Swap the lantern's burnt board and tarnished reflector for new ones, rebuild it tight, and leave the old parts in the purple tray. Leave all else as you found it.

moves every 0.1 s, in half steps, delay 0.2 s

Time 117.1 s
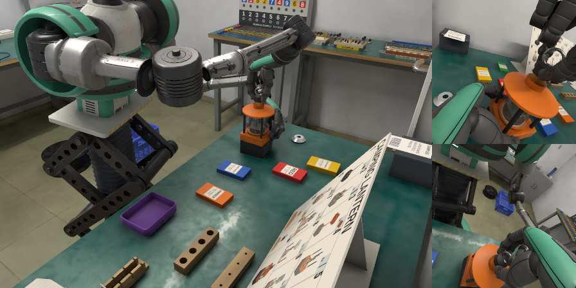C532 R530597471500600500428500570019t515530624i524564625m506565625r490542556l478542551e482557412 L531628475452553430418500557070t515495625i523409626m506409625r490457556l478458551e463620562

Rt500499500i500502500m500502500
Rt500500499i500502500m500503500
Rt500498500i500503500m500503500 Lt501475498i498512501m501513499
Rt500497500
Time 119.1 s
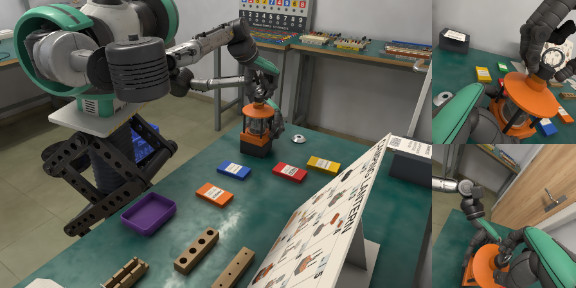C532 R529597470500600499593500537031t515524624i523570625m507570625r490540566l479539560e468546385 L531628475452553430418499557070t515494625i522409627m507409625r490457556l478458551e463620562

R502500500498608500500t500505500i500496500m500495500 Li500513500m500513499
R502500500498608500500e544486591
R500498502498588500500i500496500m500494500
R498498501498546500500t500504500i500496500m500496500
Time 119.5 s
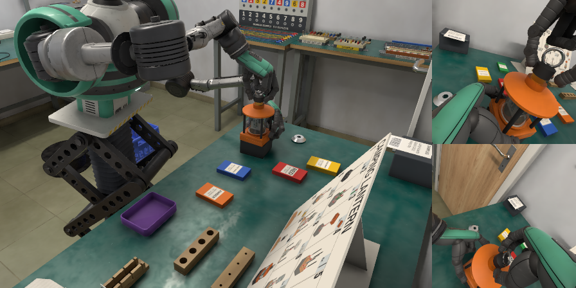C532 R529597471501600500592499460025t515527624i523567625m507566626r490540566l479539560e477542400 L531628475452553430418499557070t515495625i523409627m507409625r490457556l478458551e463620562

R498500500500494502500t501499500i500496500m500499500
R499500498500442502500t501509498i500497499m499495498r500500499l500500499
R498500500500408502500t502520493i499493497m499490495r500500497l500500497e466504426
R498498500500396500500t503528489i498488496m499487494
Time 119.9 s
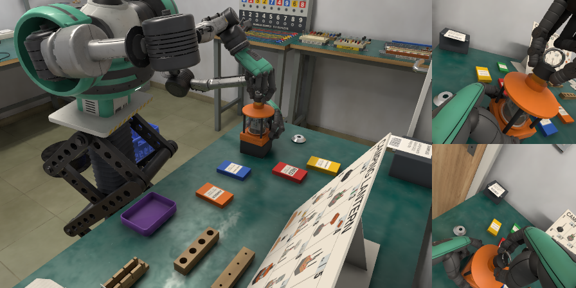C532 R529597471501600500588499452023t515527625i524565625m507565626r490540566l479539560e478542404 L531628475452553430418499557070t515495625i523409627m507409625r490457556l478458551e463620562

R498498500500394500500t502526490i498487496r500500497l501500497e456514426
R498496500500392500500i498486496m500487495r500500497
R498496500502396500500r500500497l501501498
R500498500502402500500r500500497l500500498
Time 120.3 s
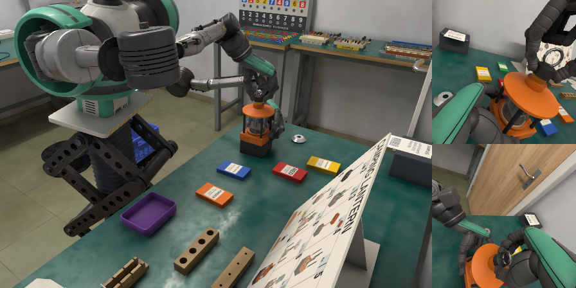C532 R529597471500600499597500525018t516531624i524565625m505563625r490540563l479539556e470544388 L531628475452553430418499557070t515495625i523410627m507409625r490457556l478458551e463620563

R500498500502406500500
R502496500502406500500r500501497l500500498
R502498499500404500500
R500498500500398500500
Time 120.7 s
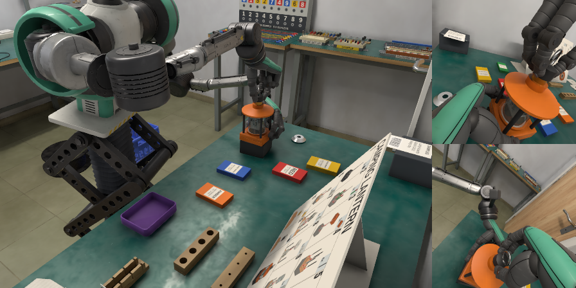C532 R529597470500600499557501583018t516531624i524565625m506563625r490540559l479539554e466550382 L531628475452553430418500557070t515495625i523410627m507409625r490457556l478458551e463620563

R500496500500394500500t501525491r499501498l500501499e542522564
R500496500500392500500
R500498502498392500500 Lt502475498m499512499
R500498502498392500500t500525490r500502499l500501499e544488605
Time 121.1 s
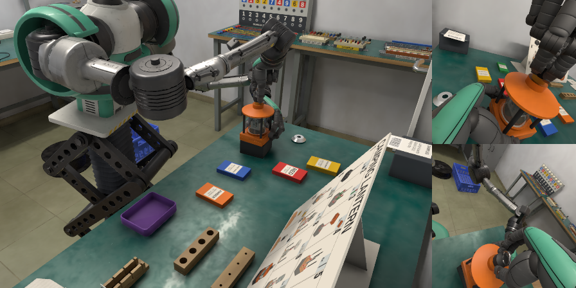C532 R530597470500600500476500597018t515531624i524565625m506563625r490542557l479540552e475558395 L531628475452553430418499557070t515495625i523410627m507409625r490457556l478458551e463620562

R500496500498404500500t500517495i499491498m500492497r500501499
R498496500500444500500t501504499i500498499m500498499r500499500l500500501
R499498498498480500500t501500500i500501500m500501500l500499501
R499498496499496498500t501499500i500502500m500502500
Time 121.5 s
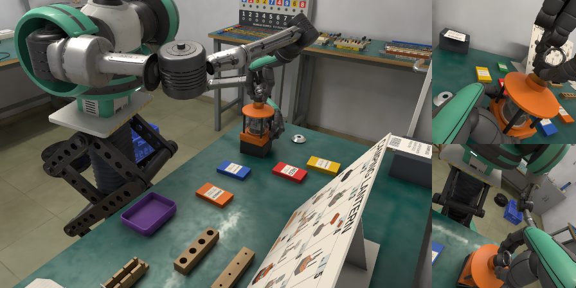C532 R530597471500600500423500564020t515529624i524565625m506563625r490542556l478541551e482557413 L531628475452553430418500557070t516495625i523410627m506410625r490457556l478458551e463620562

Rt500499500i500502500m500502500
Rt500499500i500503500m500502500
Rt500496500i500505500m500505500r500500502l501500502
Rt500495499i500503500m500505499r500501504
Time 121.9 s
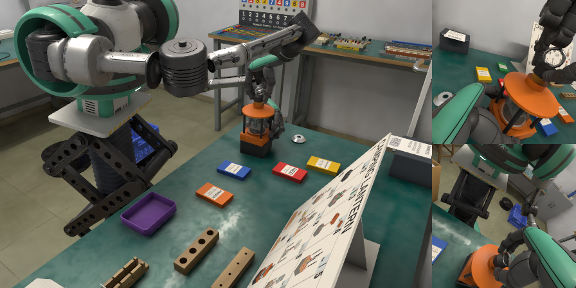C532 R530597471501600500422501562025t515527624i524568625m506566626r490541556l478540552e482556414 L531628475452553430418500557070t516495625i523410627m506409625r490457556l478458551e463620562

Rt500497500i500501500r500499505l501499505
R500500500500514500500m500501500r500499503
R500500500500552500500r500500502l500500503e485506445
R498500500500588502500r500500502l500500502
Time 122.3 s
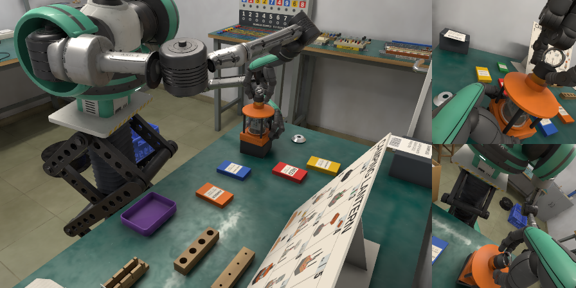C532 R530597470501600500424501565033t515523624i524571625m506571625r490541562l479539556e482557413 L531628475452553430418500557070t516495625i523410627m506409625r490457556l478458551e463620562

R497498497500606502500r500500502
R496498499502608500500r500500502l500500501e450498399
R498498500502608499500r500500502l501500501
R498498501502606499500r500500502
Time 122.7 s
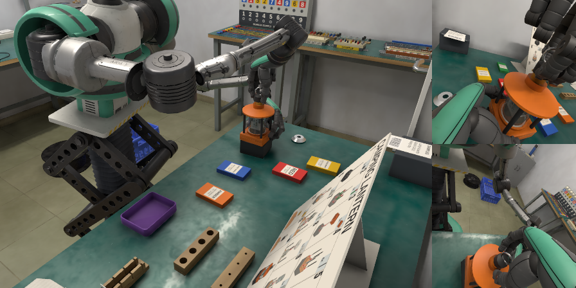C532 R529597470500600498484502599033t515523624i524570625m506571625r490541564l478539558e475558394 L531628475452553430418500557070t515495625i523410627m506410625r490457556l478458551e463620562

R498498501502602499500e463458450
R498500501500598500500
R498498501500594500500
R497498503502594500500
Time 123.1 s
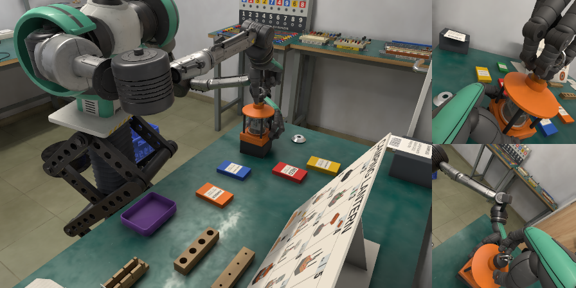C532 R529597470500600498556501583033t515523624i524570625m506571625r490541566l479539559e467550383 L531628475452553430418500557070t515495625i523410627m506410625r490457556l478458551e463620562

R500500502502598500500
R500500502500600500500 Lt501475498
R500498502498604500500e535470558
R501498502498608500500t500502500i500498500m500498500
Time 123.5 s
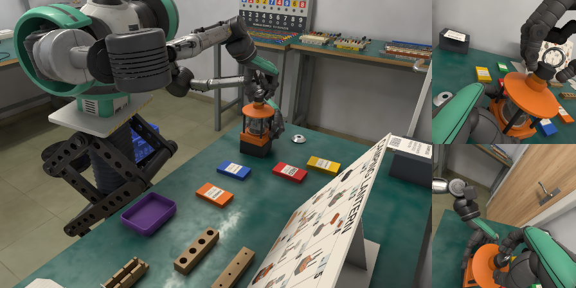C532 R529597470499600500593501536033t515523624i524570625m506571625r490541566l479539559e467544384 L531628475452553430418500557070t515495625i523410627m506410625r490457556l478458551e463620562

R501500502498610500500t500505500i500496500m500495500e545484587
R500500502498604500500t500505500i500496500m500495500
R500500502498568500500t500505500i500496500m500495500
R498500501500522502500t500499500i500496500m500496500
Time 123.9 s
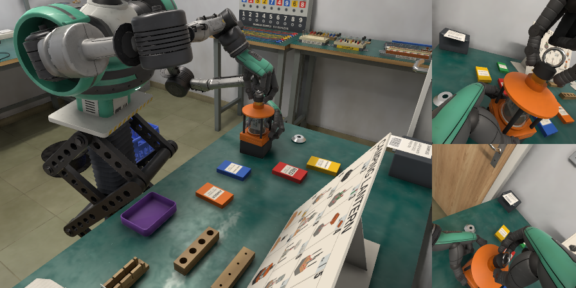C532 R529597471501600500588499452025t515527624i524567625m506567625r490541566l479539559e477539403 L531628475452553430418500557070t515495625i523410627m506409625r490457556l478458551e463620562

R499500498500466502500t501504499i500498500m500498499e488494472
R499500498500422502500t502516495i499494498m500494497r500500498l500500498
R498498500500398500500t502526491i498489496m500490495r500500497e462506421
R498498500500394500500t502527490i498488496m500489495r500500497l500500497
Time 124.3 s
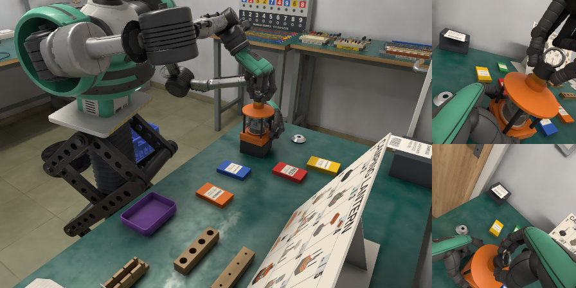C532 R529597471500600499591499459022t516528624i524565626m506564625r490541566l479539559e477539403 L531628475452553430418500557070t515495625i523410627m506410625r490457556l478458551e463620562

R498498500502392500500i498486495m500488495r500500497
R498496500502392500500r500500497l501501498e464524444
R498496500502398500500t501525490r500500497l501501498
R500496500502404500500i497487496r500500497l500501498
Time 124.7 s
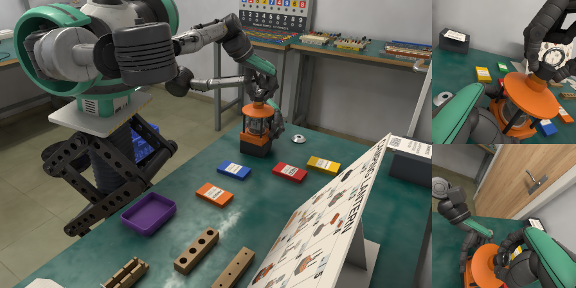C532 R529597470500600499594501535019t516531624i524565625m506564624r490541562l479540556e469542387 L531628475452553430418500557070t515495625i523410627m506410625r490457556l478458551e463620562

R502496500502406500500
R502496500502406500500r500501497l500500498
R500496500500402500500
R500496500500396500500l500501498
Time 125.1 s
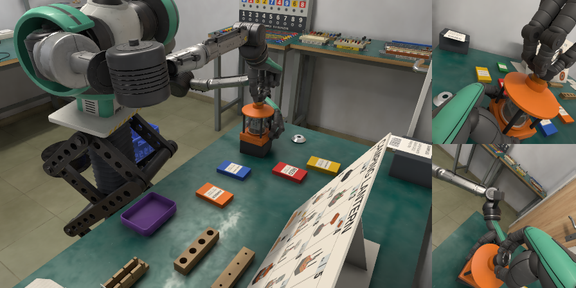C532 R529597470500600499541501591019t516531624i524565625m506564625r490541558l478541553e468552384 L531628475452553430418500557070t515495625i523410627m506410625r490457556l478458551e463620562

R500496500500392500500e545522570
R500496500500392500500r499501499
R500496502498392500500
R500498502498394500500t501522492i498487496m500488496e541488611
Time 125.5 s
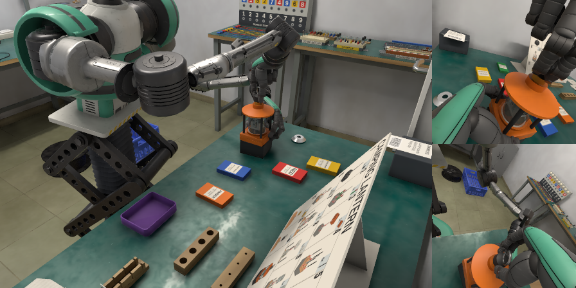C532 R530597470500600500475500597019t516531624i524565625m506564625r490541556l478542551e474557393 L531628475452553430418500557070t515495625i523410627m506410625r490457556l478458551e463620562

R500496500498424500500t500510497i499494498m500495498
R498496500498464500500t500499500i500501500m500501500r501500500
hold
Rt500499500i500502500m500502500
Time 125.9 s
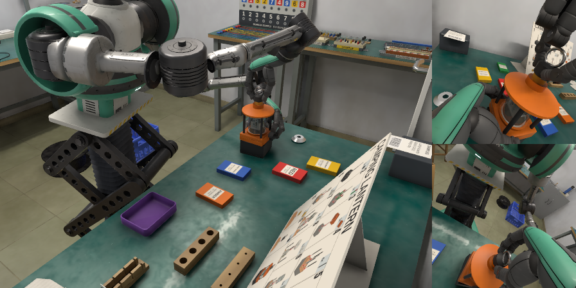C532 R530597471500600500422500563021t516529624i524566625m506565625r490542556l478542551e482556414 L531628475452553430418500557070t515495625i523410627m506410625r490457556l478458551e463620562

Rt500500499i500503500m500502500
Rt500498499i500504500m500503499
Ri500502500m500503500
R500500498500530500500t501498500m500502500
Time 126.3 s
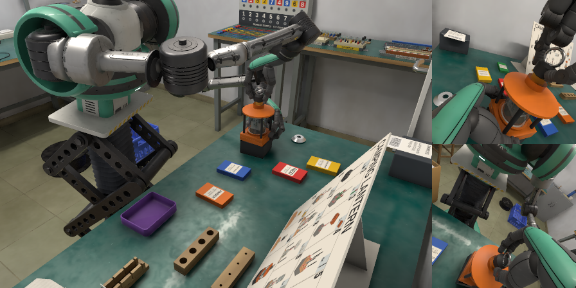C532 R529597471500600499422500562027t515527624i524569625m506568625r491542556l478542551e482556414 L531628475452553430418500557070t515495625i523410627m506410625r490457556l478458551e463620562

R500500498500574500500t500498500r500499502l500499501e476510420
R499500498500600500500t500498501l500500503
R497500497500608500500r499499506l500499504e454498394
R496498499502610499500l501497504
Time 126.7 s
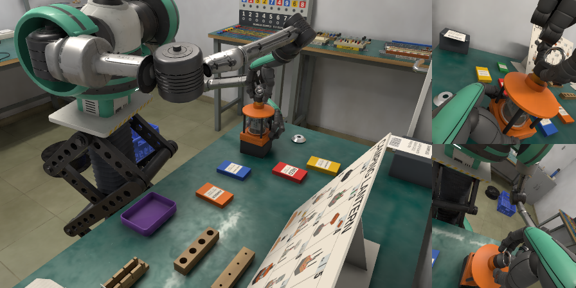C532 R530597470500600499447501585030t516525623i524570625m506570625r491541557l478541552e480557407 L531628475452553430418500557070t515495625i523410627m506410625r490457556l478458551e463620562

R498498501502608499500m500501500l501498504
R498498501502602499500r500500502l501499504e458460443
R498498501502596499500r500500502l500500502
R498498501502592500500r500500502l500500502
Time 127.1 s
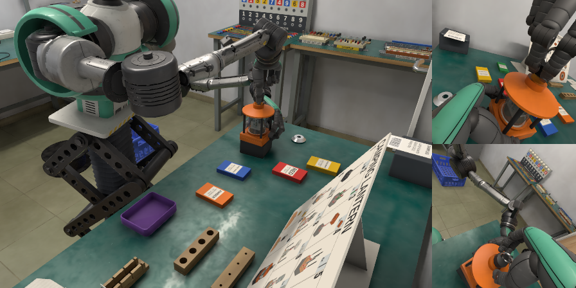C532 R529597470500600499523501597032t515523624i524570625m506570625r490541563l479539557e471555387 L531628475452553430418500557070t515495625i523410627m506410625r490457556l478458551e463620563

R497500503502592500500r500500502
R497500503500596500500e505472512
R500498502500602500500
R501498502500606500500
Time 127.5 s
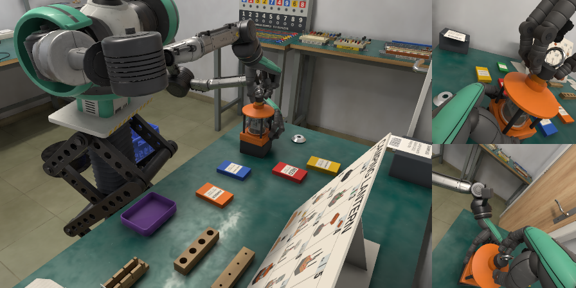C532 R529597470500600499579500561032t515523624i524570625m506571625r490540565l479539560e466544382 L531628475452553430418500557070t515495625i523410627m506410625r490457556l478458551e463620562

R501498502500608500500
R502500500498608500500t500505500i500496500m500496500
R500500500498610500500 Lt500475498
R500498502498590501500t500505500i500496500m500496500
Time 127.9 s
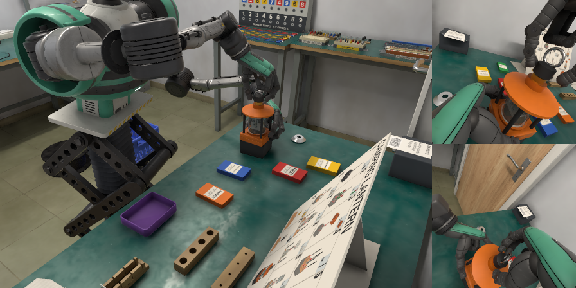C532 R529597471500600501599500489032t515524624i524570625m506570625r490540566l479539560e472541391 L531628475452553430418500557070t515495625i523410627m506410625r490457556l478458551e463620562

R498498501498546501500t500499500i500496500m500496500
R498500500498494501500i500496500m500496500e497494495
R499500498500442502500t501510498i499497499m500497499l500500499e479494452
R498500500500408500500t501520494i498493497m500494497r500500497l501500497
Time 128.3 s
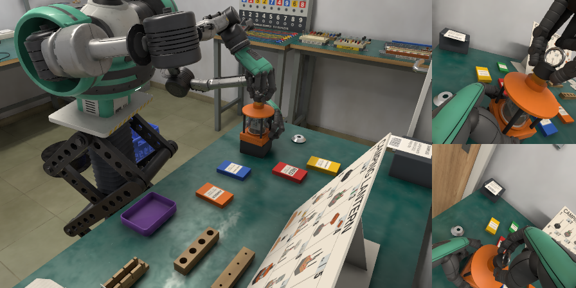C532 R529597471501600499585499447024t515526624i524565626m506565625r490540566l479539560e478540404 L531628475452553430418499557070t515495625i523410627m506410625r490457556l478458551e463620562

R498500500500394500500t502526491i498489496m500490495e457514414
R499498498500392500500t501526490i498486495m499489495r500500497l501501497
R499498498502392500500r500500497l501501497e458522434
R500498500502394500500t501524491
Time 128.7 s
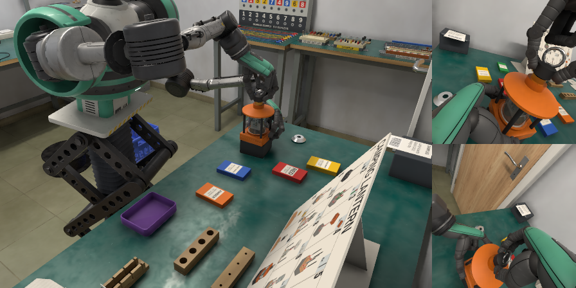C532 R529597471500600499600500505020t516530624i523565625m506564624r490540563l479539557e473541392 L531628475452553430418499557070t515495625i523410627m506410625r490457556l478458551e463620563

R500496498502400500500r500500497l500500498
R500496498502404499500
R502498500502406499500r500501497l500500498
R502498500502404500500
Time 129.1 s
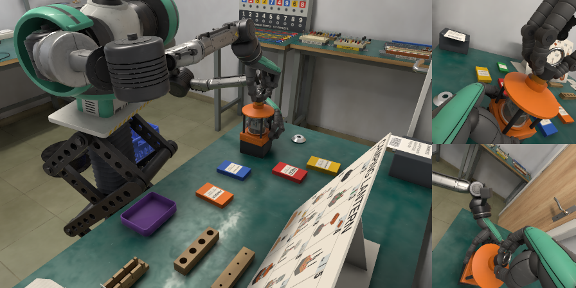C532 R529597470500600498563501578019t516531624i523565625m505564624r490540559l479540554e466549382 L531628475452553430418499557070t515495625i523410627m506410625r490457556l478458551e463620562

R500496500500400500500
R500496500500394500500t500524491r500501498l500501499e541524561
R502498500500392500500
R502498500502392500500
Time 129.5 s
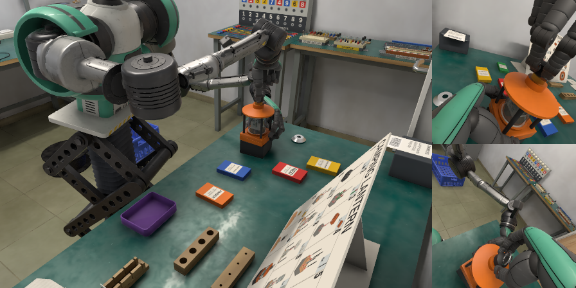C532 R529597470500600499495501600019t516531624i523565625m505564624r490541557l479540552e473557391 L531628475452553430418499557070t515495625i523410627m506410625r490457556l478458551e463620562

R500498502500392500500r499501499l500501499e543490605
R500496502500404500500t500516495i499491498m501492497r500501500
R500496500498444500500t500504499i500498499m500498499r500500501l500500501
R498498500498480500500t500499500i500501500m500501500r500499500l500499501
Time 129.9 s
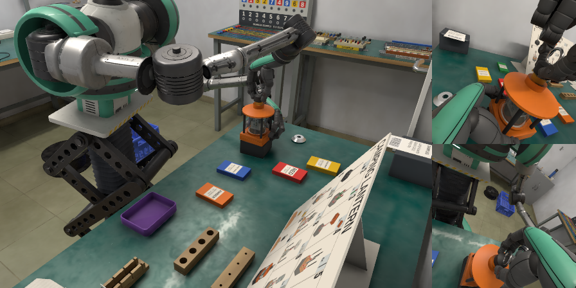C532 R530597471500600500428500569019t515530624i523565625m505565625r490542556l478542551e482556411 L531628475452553430418499557070t515495625i523410627m506410625r490457556l478458551e463620562

R499498498t500499500i500502500m499501500
Rt500499500i500502500m500502500
Rt500499500i500503500m500502500
Rt500498500m500503500
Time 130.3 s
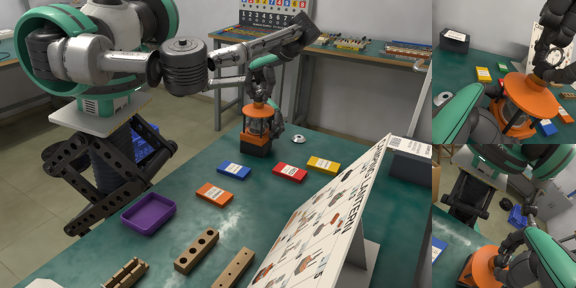C532 R529597470500600500422500562024t515527624i523567625m505567625r490542556l478541552e482556414 L531628475452553430418499557070t515495625i523410627m506410625r490457556l478458551e463620562

R500500500500512498500i500501500m500502500
R499500498500552498500m500501500r500500501
R499500498500590500500t500498500r500499504l501498502e468510402
R499498498500606500500t500498500i500501500m501501500r500499503l501499505
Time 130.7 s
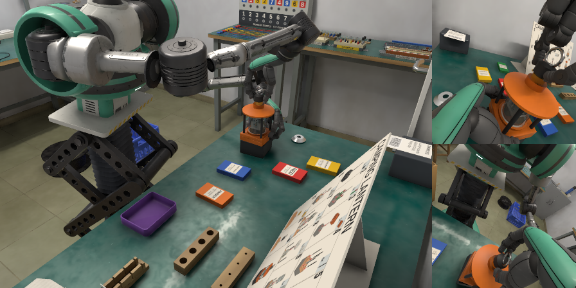C532 R530597471501600499432501574028t515526624i523569625m505569625r490541556l478541552e481557409 L531628475452553430418499557070t515495625i523410627m506410625r490457556l478458551e463620562

R496498499502608500500t500498500r500499506
R498498501502608499500l501500503e449484414
R498500501502606499500r500500504l501499502
R498498501502602499500r500500502l500500502
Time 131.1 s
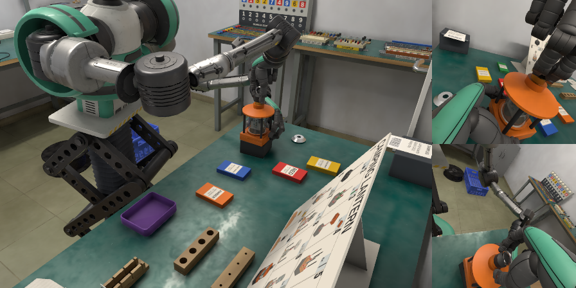C532 R530597470500600498504502600031t515524624i523570625m506570625r490540563l479539557e472556389 L531628475452553430418499557070t515495625i523410627m506410625r490457556l478458551e463620563

R496500501502598500500r500500502l500500502 Lt502475498
R498498501502594500500r500500502e484442488
R498498501502594500500
R500498502500596500500
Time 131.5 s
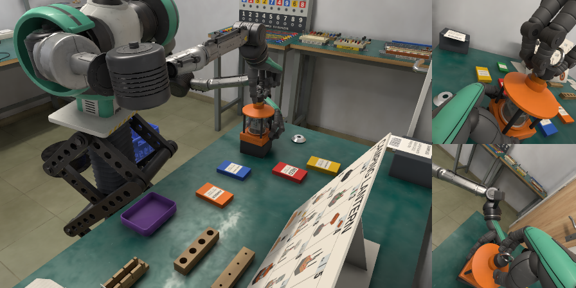C532 R529597470500600499563501578031t515524624i523570625m506570625r490540565l479539559e467550382 L531628475452553430418499557070t515495625i523410627m506410625r490457556l478458551e463620562

R500500502500600500500
R501500502500606500500
R501498502500608500500t500502500i500499500m500499500e543478576
R501498502498608500500t500504500i500496500m500496500
